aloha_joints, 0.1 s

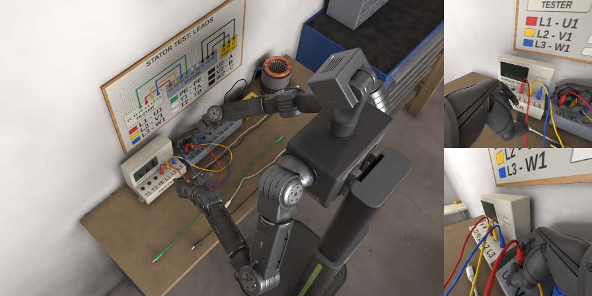R joints 51 -5 -77 32 117 -30 -19, 543 162 905, -36 62 -70, 87 49 0, 12, tips 14 21 91, 15 54 92, 5 37 62, -8 35 54, -18 34 48. L joints -25 30 -1 122 10 -39 80, 431 252 958, 46 -55 -70, -77 -64 0, 9, tips 14 -24 91, 14 -54 92, 6 -37 62, -8 -34 55, -18 -32 50. Torso joints 878. Base. Camera -180 704 2383, 37 -38 -85, -71 -70 1
[-0.432, 0.523, -0.023, 2.130, 0.169, -0.677, 1.398, 0.11, 0.014, -0.024, 0.091, 0.014, -0.054, 0.092, 0.006, -0.037, 0.062, -0.008, -0.034, 0.055, -0.018, -0.032, 0.050, 0.894, -0.089, -1.339, 0.565, 2.051, -0.527, -0.335, 0.15, 0.014, 0.021, 0.091, 0.015, 0.054, 0.092, 0.005, 0.037, 0.062, -0.008, 0.035, 0.054, -0.018, 0.034, 0.048, 0.878, 0.000, 0.000, 0.000]

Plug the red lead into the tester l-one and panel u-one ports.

[-0.432, 0.523, -0.023, 2.129, 0.168, -0.677, 1.398, 0.11, 0.014, -0.024, 0.091, 0.014, -0.054, 0.092, 0.005, -0.037, 0.062, -0.008, -0.034, 0.055, -0.017, -0.033, 0.049, 0.892, -0.092, -1.332, 0.558, 2.054, -0.532, -0.346, 0.14, 0.013, 0.022, 0.090, 0.015, 0.054, 0.092, 0.005, 0.037, 0.062, -0.008, 0.035, 0.054, -0.018, 0.033, 0.049, 0.878, 0.000, 0.000, 0.000]
